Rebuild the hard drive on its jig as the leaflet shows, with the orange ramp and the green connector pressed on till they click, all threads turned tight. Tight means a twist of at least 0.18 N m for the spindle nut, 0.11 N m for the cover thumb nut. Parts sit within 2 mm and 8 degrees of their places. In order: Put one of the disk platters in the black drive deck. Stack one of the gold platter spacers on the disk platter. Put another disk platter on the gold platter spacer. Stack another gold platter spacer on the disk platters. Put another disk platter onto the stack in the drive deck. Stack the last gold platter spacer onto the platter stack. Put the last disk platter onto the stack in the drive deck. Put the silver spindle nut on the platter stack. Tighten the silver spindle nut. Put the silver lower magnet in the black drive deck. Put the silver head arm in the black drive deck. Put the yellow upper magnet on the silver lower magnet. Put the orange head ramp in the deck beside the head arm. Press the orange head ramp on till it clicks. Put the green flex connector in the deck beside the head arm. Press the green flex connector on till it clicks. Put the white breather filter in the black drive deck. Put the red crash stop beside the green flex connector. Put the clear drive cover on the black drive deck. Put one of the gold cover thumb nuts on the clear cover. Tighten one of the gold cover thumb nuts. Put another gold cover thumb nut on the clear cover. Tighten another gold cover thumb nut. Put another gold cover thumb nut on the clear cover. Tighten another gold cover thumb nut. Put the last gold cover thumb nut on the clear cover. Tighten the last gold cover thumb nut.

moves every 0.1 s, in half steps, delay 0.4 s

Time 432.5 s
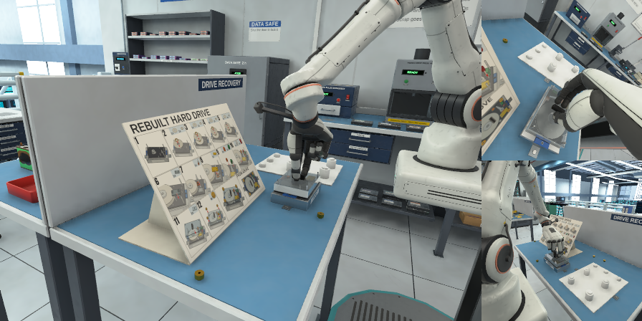C518 R546578458502600505545495589020t521545676i534586678m509587678r486561579l468560572e611450449

R508488495r500498508l502497505
Rr500499506l502497505
Rr500501505l501498504
Rr500500503
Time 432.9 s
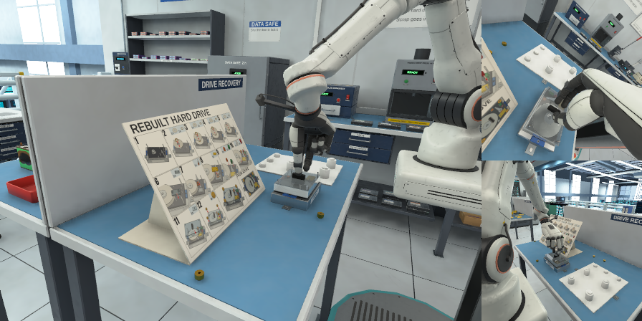C518 R547572457502600505545495589020t521545677i534586678m509587678r486559583l468558576e613448450

R502498501t500498500i500503501m500500499
Rt500486503i499518504m499490492
Rt500464503i498540504m498474466l501500501
Rt500449500i494549500m499476444r500500501l501501502
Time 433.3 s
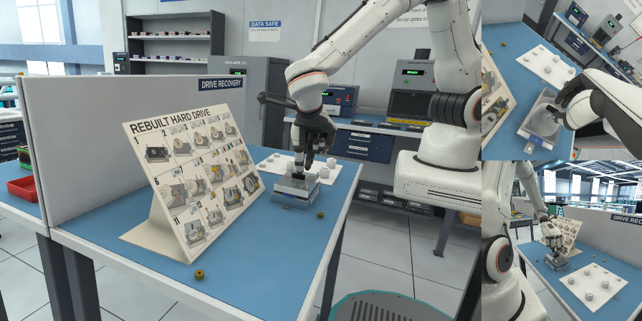C518 R547572456502600505545495589020t521546677i534587678m509587678r486557592l470555582e614448450

Rt500454496i489541494m501487446
Ri491523494m501501465r500500501l500501502
Ri494509497m501502484l500500501
hold
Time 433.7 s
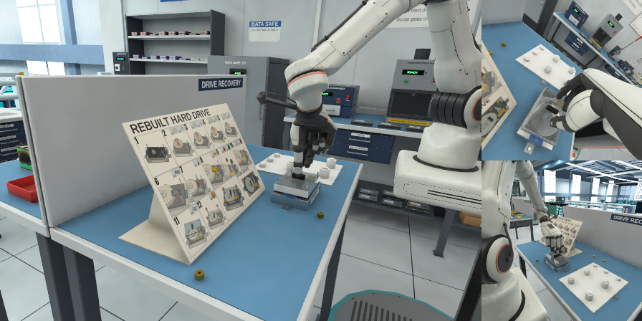C518 R547572456502600505545495589061t521512680i531626682m507561642r486557593l470555583e614448450

hold
hold
R517504473501502498500t500510501i500495501
R531512442503504499500t500516502i500490502
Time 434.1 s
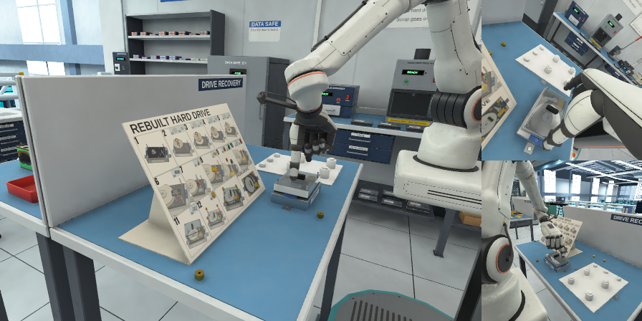C518 R547572456502600505545495589099t521485675i522649676m509562606r486557594l470555584e614448450

R539520423t500515501i500489501
R538528420500502500500t500511500i500488500
R531542420t500510500i500488500
R518552429t500511500i500488500
